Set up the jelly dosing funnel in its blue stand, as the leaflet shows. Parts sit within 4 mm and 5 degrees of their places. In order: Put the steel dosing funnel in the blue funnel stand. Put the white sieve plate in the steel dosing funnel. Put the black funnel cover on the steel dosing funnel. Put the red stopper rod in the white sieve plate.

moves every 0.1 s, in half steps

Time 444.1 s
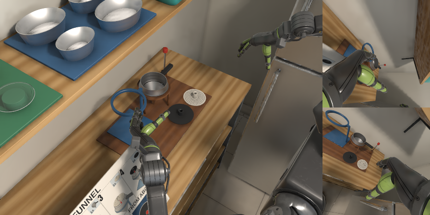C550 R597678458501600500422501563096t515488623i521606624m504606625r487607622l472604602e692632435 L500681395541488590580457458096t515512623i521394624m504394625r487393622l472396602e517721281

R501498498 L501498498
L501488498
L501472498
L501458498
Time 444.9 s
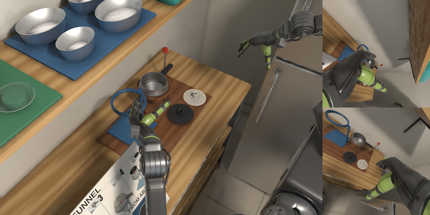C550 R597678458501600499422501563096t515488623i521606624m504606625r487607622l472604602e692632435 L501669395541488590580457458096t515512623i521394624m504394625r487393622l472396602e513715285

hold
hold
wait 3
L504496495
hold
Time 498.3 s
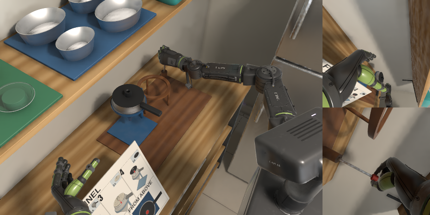C550 R515718519491517598400501490008t515531624i516563625m506543573r490540565l479539558e610688442 L454668341523488597587457474096t515512623i521394624m504394625r487393622l472396602e487715236

Rt502521493i503481493m500500497l501500497
R501496498t502521493i503481493m500500497r500500497
R501490498m500500497r500500497l501501498
R501480498m500500497l500500498
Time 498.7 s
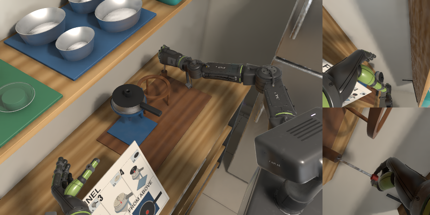C550 R515717519491517598400501490007t516531624i516563625m506544569r490540561l479540555e610688442 L454668341523488597587457474096t515512623i521394624m504394625r487393622l472396602e487715236

R502460496m500500497r500500497l500500498
R502440496
R502426496m500500497r500501497l500501498
R499418493
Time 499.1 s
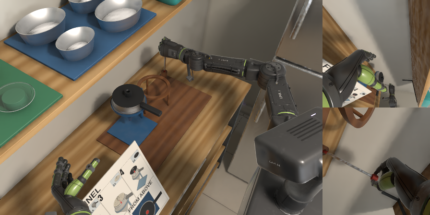C550 R515705519491517598400501491007t516531624i516563625m506544566r490540558l479540553e611683442 L454668341523488597587457474096t515512623i521394624m504394625r487393622l472396602e487715236

R489418469500496500500m500500497r500501498l500501498
R479420446500492500500
R473428427500490500500
R467434417500488500500m500501499r499501499l500501499e504474497
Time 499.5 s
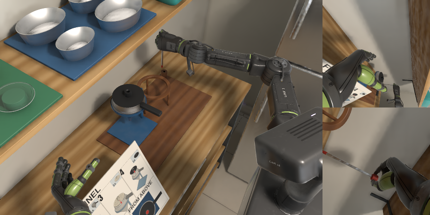C550 R510689507485517597401501484007t516531624i516563625m506544564r490541557l478541552e614678442 L454668341523488597587457474096t515512623i521394624m504394625r487393622l472396602e487715236

R465438413500488500500
R465440413502488501500
R466440411499486502500r500502499
R466440411499486502500
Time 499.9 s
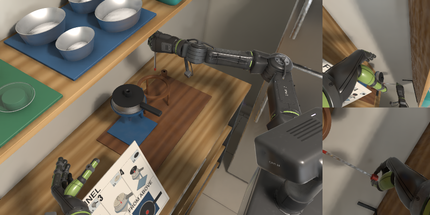C550 R502676488475517595403500474008t516531624i516563625m506545563r490543556l478542551e613674442 L454668341523488597587457474096t515512623i521394624m504394625r487393622l472396602e487715236

R466438411500486500500
R465440413500486500500
R465440413500482500500
R466440411500478500500e477468497
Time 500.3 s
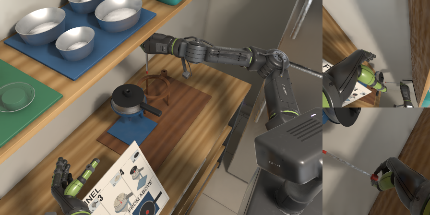C550 R494664469463517591407500463008t516531624i516563625m506545563r490543556l478542551e608669442 L454668341523488597587457474096t515512623i521394624m504394625r487393622l472396602e487715236

R468442411500474500500
R469446413500472500500
R467456417500476500500
R469468422502482501500
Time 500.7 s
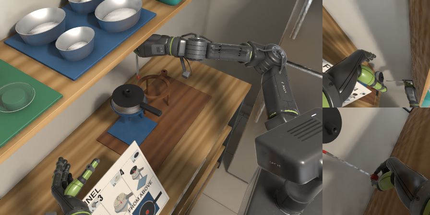C550 R486653450447517583416501446008t516531624i516563625m506545563r490543556l478542551e603663441 L454668341523488597587457474096t515512623i521394624m504394625r487393622l472396602e487715236

R471482428500488500500
R474490434500492500500e467480494
R478496443
R484498458
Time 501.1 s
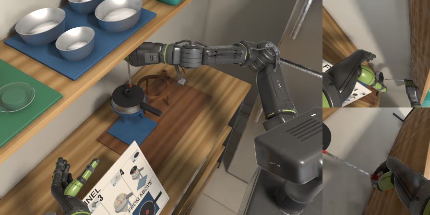C550 R480652437443517580418501442008t516531624i516563625m506545563r490543556l478542551e596659440 L453668341523488597587457474096t515512623i521394624m504394625r487393622l472396602e487715236

R493500478
R499498493
hold
hold
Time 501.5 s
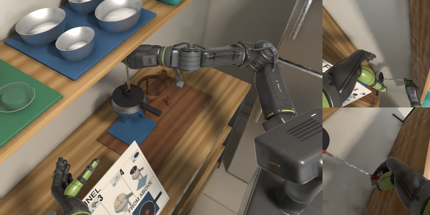C550 R479652435443517580418501442008t516531624i516563625m506545563r490543556l478542551e594659439 L454668341523488597587457474096t515512623i521394624m504394625r487393622l472396602e487715236

hold
R504498497
hold
hold
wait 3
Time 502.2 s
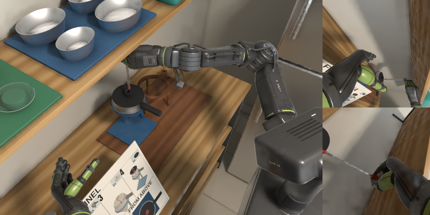C550 R479652435443517580418501442008t516531624i516563625m506545563r490543556l478542551e594659439 L454668341523488597587457474096t515512623i521394624m504394625r487393622l472396602e487715236

R504498500
hold
R503498499
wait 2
R499504493
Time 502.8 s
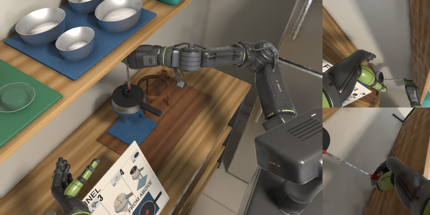C550 R480652435443517580418501442008t516531624i516563625m506545563r490543556l478542551e594659439 L454668341523488597587457474096t515512623i521394624m504394625r487393622l472396602e487715236

R499510488
R500514491
R500520496
R503528499
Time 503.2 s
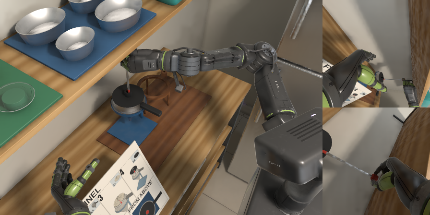C550 R479656434443517581418501442008t515531624i516563625m506545563r490543556l478542551e593660440 L454668341523488597587457474096t515512623i521394624m504394625r487393622l472396602e487715236

R503538499t504521493
R501552503
R502550505t502510496i501491497
R504554502
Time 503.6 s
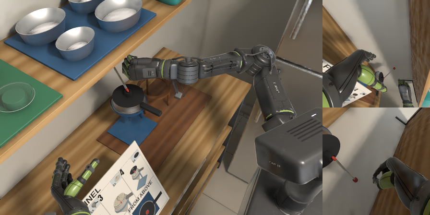C550 R479665434443517580418501442000t516543621i518553622m506545563r490543556l478542551e594665441 L453668341523488597587457474096t515512623i521394624m504394625r487393622l472396602e487715236

R503556499t499495504i498506504m500499511r500497511l501497509e503522504
R504560497t500496503i499505503e503524504
R503562499t500498502i499503502m500500509e498530504
R502540501t500504501i500497501e501518503
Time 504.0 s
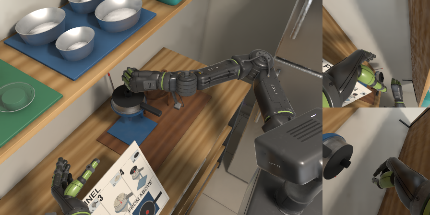C550 R479679434443517580418501442000t515539624i516557625m506543573r490540566l479539559e595671442 L454668341523488597587457474096t515512623i521394624m504394625r487393622l472396602e487715236

hold
Ri501495500
Rt501507498i501493498r500500499
Rt502515494i503484494m500500497r500500497l500500498
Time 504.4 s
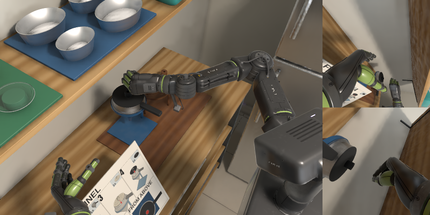C550 R479680434443517580418501442000t515542625i516554626m506544574r490540566l479539560e595671442 L454668341523488597587457474096t515512623i521394624m504394625r487393622l472396602e487715236

Rt501511496i502489496l501500497
Rt501505498i501495498m500500497r500500497
Rt500504498m500500497r500500497l501501497
Ri500496498m500500497r500500497
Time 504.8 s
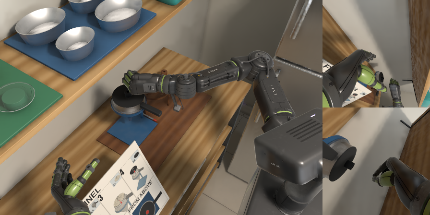C550 R479680434443517580418501442000t515543624i517553626m506544570r490540562l479539556e595671442 L454668341523488597587457474096t515512623i521394624m504394625r487393622l472396602e487715236

Rt500504498m500500497r500501498l500501498
Ri501496499m500500499
Ri501496499
hold
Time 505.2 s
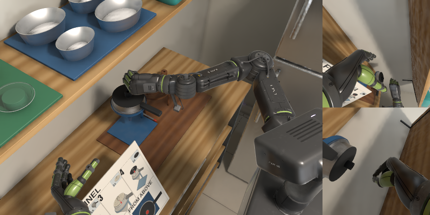C550 R479680434443517580418501442000t515542624i517554626m506544568r490541561l479540555e595671442 L454668341523488597587457474096t515512623i521394624m504394625r487393622l472396602e487715236

R508498502t500503499i500497499
R527502512500498500500t500496500i499503500m500500502r500500502l500500502
R550504525498496499500t501485501i499513501m500500505r500499504l500499504
R575506538498494499500t501480500i499517500m500500506r500499505l500499504
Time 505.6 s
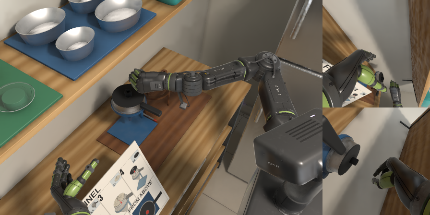C550 R486681438442518579420501440003t515534624i516561626m506544571r490540563l479540557e602672442 L453668341523488597587457474096t515512623i521394624m504394625r487393622l472396602e487715236

R589510545498494499500t500484500m500499503r500499503
R594518548496492498500m500500502r500500502l500500502
R590530544495492497500t500498500i499503500
R581552532491494495500
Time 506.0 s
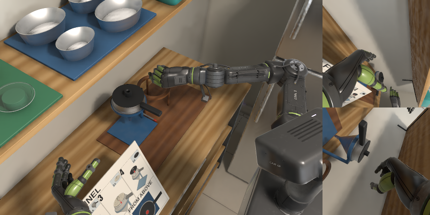C550 R506687448438521575423500436020t515522624i515571626m506544574r490540566l478539560e626678439 L454668341523488597587457474096t515512623i521394624m504394625r487393622l472396602e487715236

R563572518490494493500
R544588503490496490500
R528596490490498490500
R517600482490498490500
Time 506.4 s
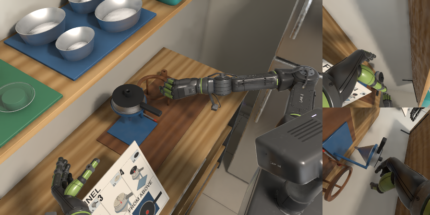C550 R515708448437531571425500434020t515523624i515572626m506544574r490540566l478539560e637681435 L454668341523488597587457474096t515512623i521394624m504394625r487393622l472396602e487715236

R510602481490498490500
R501600480490498490500
R493596483489498492500
R484580487490500493500
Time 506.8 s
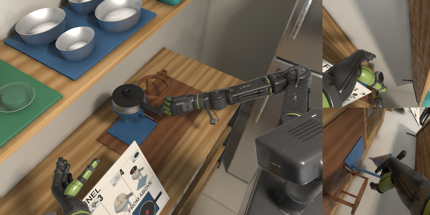C550 R514730445439542567426500433020t515523624i515572626m506544574r490540566l478539560e633682437 L454668341523488597587457474096t515512623i521394624m504394625r487393622l472396602e487715236

R475566491492502494500
R467556494494502494500e441506521
R462548495496502495500
R456542497496502495500
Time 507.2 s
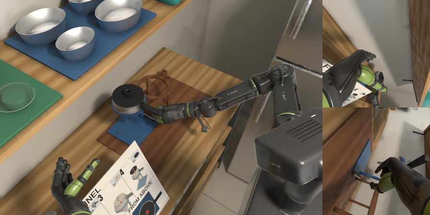C550 R507743444442547566425500434020t515523624i515572626m506544574r490540566l478539560e621684441 L454668341523488597587457475096t515512623i521394624m504394625r487393622l472396602e487715236

R456540497496502495500
R462530500496502498500
R473522499496502498500
R488508498
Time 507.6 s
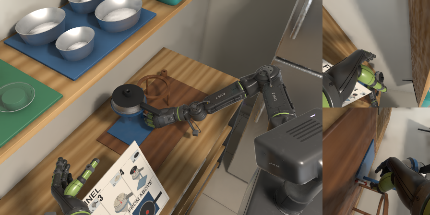C550 R499749444444550566424500435020t515523624i515572626m506544574r490540566l478539560e610687442 L454668341523488597587457474096t515512623i521394624m504394625r487393622l472396602e487715236

hold
hold
R486508513t500502500i500498500
R470518527t500507499i501493499m500500499r500500499l500500499
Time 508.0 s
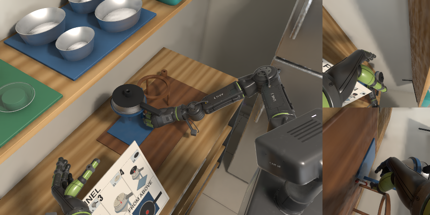C550 R497751446444550566424500435019t515524624i515571626m506544574r490540566l478539560e608688442 L454668341523488597587457474096t515512623i521394624m504394625r487393622l472396602e487715236

R465522531t500503499i500496499
R471520528502498501500t501508498i501492498m500500498r500500498l501500498
R478516524t500498501i500503501m500500501r500500501l501500500
R485512519r500500501
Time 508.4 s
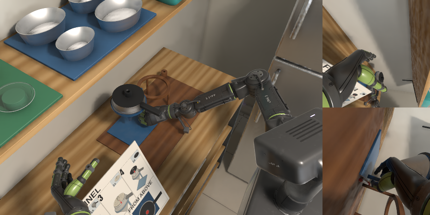C550 R490755452443550566424500435012t515528624i516567625m506544574r490540565l479539559e602693442 L454668341523488597587457474096t515512623i521394624m504394625r487393622l472396602e487715236

R493506510i499505501l500500501
hold
hold
R501496498t500506500i500495500
hold
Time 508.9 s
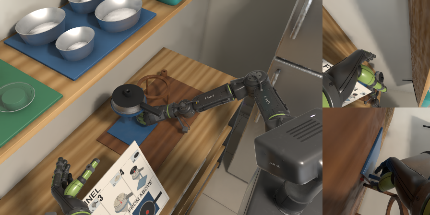C550 R490756453443550566424500434015t515527625i515569626m506544575r490540566l479539559e601694442 L454668341523488597587457474096t515512623i521394624m504394625r487393622l472396602e487715236

Rt500506500i500495500
Rt500505500i500495500
Rt500504500i501495500
Rt500505500i501495500
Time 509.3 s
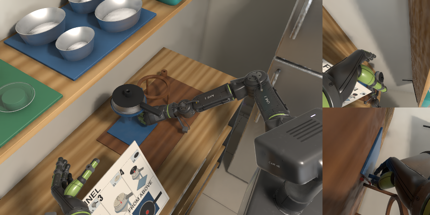C550 R490756453443550566424500434005t515533625i516562626m506544575r490540566l479539559e601694442 L454668341523488597587457474096t515512623i521394624m504394625r487393622l472396602e487715236

Rt500500499i501495500
R501498498t500501500i500497500
Rt501514495i502487495m500500498r500500499l500500499
Rt503527489i504475488m500500497r500500497l500500497
Rt504536483i506467482m500500497
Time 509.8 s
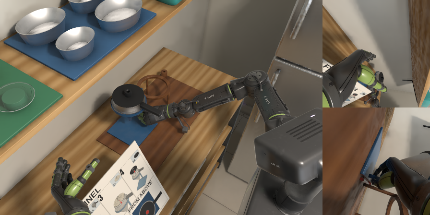C550 R490756453443549566424500435001t515535624i517559626m506544573r490540565l479539558e601694442 L454668341523488597587457474096t515512623i521394624m504394625r487393622l472396602e487715236

Rt504534483m500500497r500500497
Rm500500497r500500497l501501498
Rm500500497l501501498
Rt504533484m500500497r500500497l501501498
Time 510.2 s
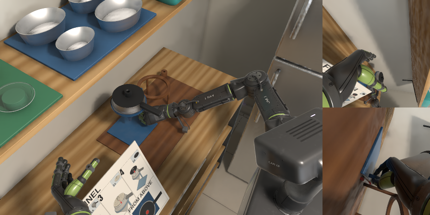C550 R490756453443549566424500435000t515536624i516558625m507544569r490540561l479540555e601694442 L454668341523488597587457474096t515512623i521394624m504394625r487393622l472396602e487715236

Rm500500497r500500497l500500498
hold
Rm500500497r500501497l500500498
hold
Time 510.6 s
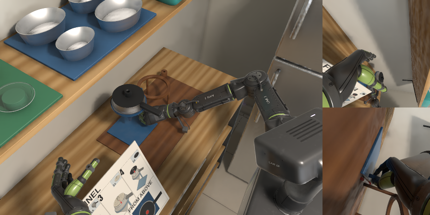C550 R490756453443549566424500435000t515536624i516558625m507544566r490540558l479540553e601694442 L454668341523488597587457474096t515512623i521394624m504394625r487393622l472396602e487715236

hold
R498498492m500501498r499501499l500501499
R494498486
R490496481
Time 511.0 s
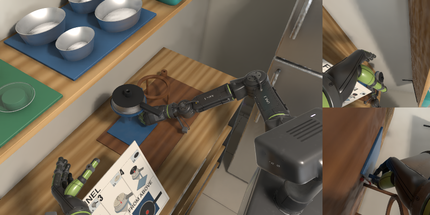C550 R490756453444549566424500435001t515536624i516558625m507545563r490541556l478541551e601694442 L454668341523488597587457474096t515512623i521394624m504394625r487393622l472396602e487715236

R487498477r500502499
R486498475
R487498473
R487498473
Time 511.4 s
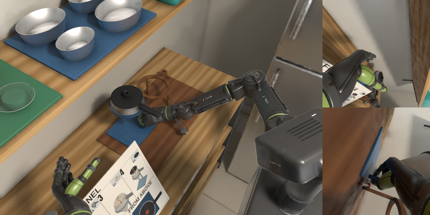C550 R488756451444549566424500435002t515534625i516556625m507545563r490543556l478541551e599694442 L454668341523488597587457474096t515512623i521394624m504394625r487393622l472396602e487715236

R486498475t505535483i506471484
hold
R496498486
hold
hold
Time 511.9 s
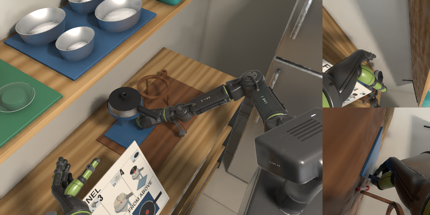C550 R486756449444549566424500435002t515534625i516556625m507545563r490543556l478541551e597694441 L454668341523488597587457475096t515512623i521394624m504394625r487393622l472396602e487715236

R495498484e488490501
R492496480e484490500
R490496476e485500499
R489498478
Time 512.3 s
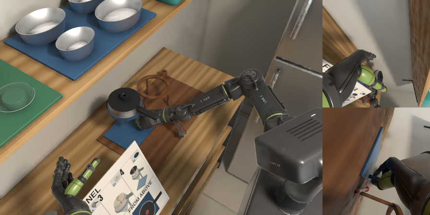C550 R486756447444549566424500435002t515534625i516556625m507545563r490543556l478541551e595693442 L454668341523488597587457474096t515512623i521394624m504394625r487393622l472396602e487715236

hold
R496496486
hold
Rt506536482
Rt504528488i504478489
Rt501510497i501492497
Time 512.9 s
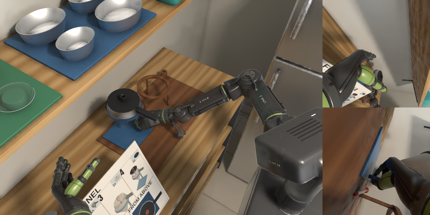C550 R485756447444549566424500435002t515533625i517556625m507545563r490543556l478541551e595693441 L454668341523488597587457474096t515512623i521394624m504394625r487393622l472396602e487715236

Rt500499500i500501500
Rt500498500i499504500
Rt500497499i499506500
Rt501494499i499511501m500498503r500498504l500499502
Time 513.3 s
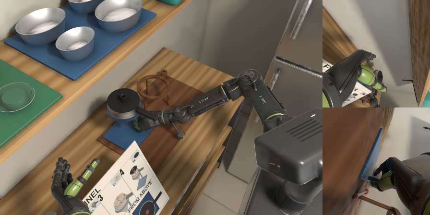C550 R484756445443550566424500435011t514527625i516560625m507545563r490543556l478541551e595693441 L454668341523488597587457475096t515512623i521394624m504394625r487393622l472396602e487715236

Rm500499504r500499504l500498505
Rt501497499m500499508r500498507l500499504
Rt501500500r500500504
Rt500502500m500500503r500500503l501500502
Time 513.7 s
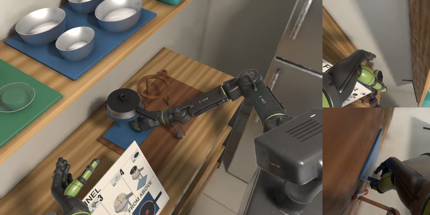C550 R484756445443550566425500434017t515523624i515568626m507543571r490541563l478540556e594693441 L454668341523488597587457474096t515512623i521394624m504394625r487393622l472396602e487715236

Ri500501500m499500502r500500502
Rm499500502r500500502l500500502
Rr500500502l500500502
Rm500500502r500500502
Rr500499501
R504496497r500499501l500499501
R512488486
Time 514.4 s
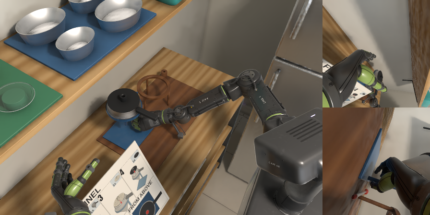C550 R485756445443550566424500435016t515525624i516569626m506543574r490540566l478539559e595693441 L454668341523488597587457474096t515512623i521394624m504394625r487393622l472396602e487715236

R523480474
R534478471498498499500l501500500
R541480474497496496500
R550488486496492495500
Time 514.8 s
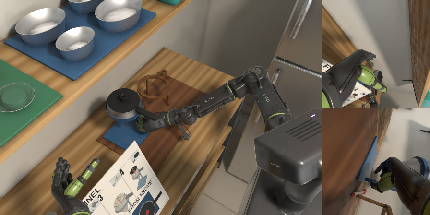C550 R491752440443551564425500433016t515525624i516569626m506543574r490540566l479539559e601689442 L454668341523488597587457474096t515512623i521394624m504394625r487393622l472396602e487715236

R558496497494486494500
R562504506491482491500
R560506511491482491500
R550508517491484491500
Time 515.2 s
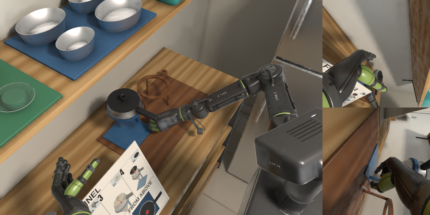C550 R504753440439557554434500425016t515525624i516569626m506543574r490540566l479539559e614686442 L454668341523488597587457474096t515512623i521394624m504394625r487393622l472396602e487715236

R541514522491484491500
R525512525495486493500
R516512525497490494500
R509506514497496496500
